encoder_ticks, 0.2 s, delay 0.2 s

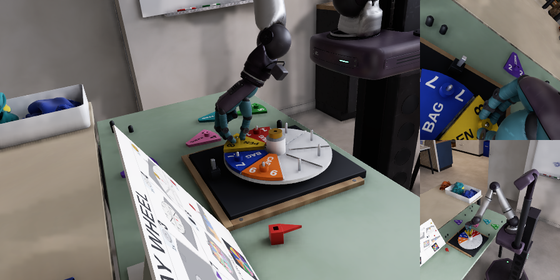R joints 15 47 41 122 64 -44 -55, 485 112 73, -3 -2 -100, 99 -16 -2, 10, tips 16 34 125, 24 58 125, 7 60 125, -10 42 56, -22 41 51. Torso joints 719. Base. Camera 758 813 448, -25 -86 -45, -93 34 -12
2223,2583,2519,3437,2773,1553,1417,10,16,34,125,24,58,125,7,60,125,-10,42,56,-22,41,51,719,0,0,2048

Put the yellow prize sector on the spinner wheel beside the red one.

2225,2612,2519,3433,2741,1536,1434,0,17,50,120,23,52,123,6,51,121,-10,42,57,-21,41,52,720,0,0,2048
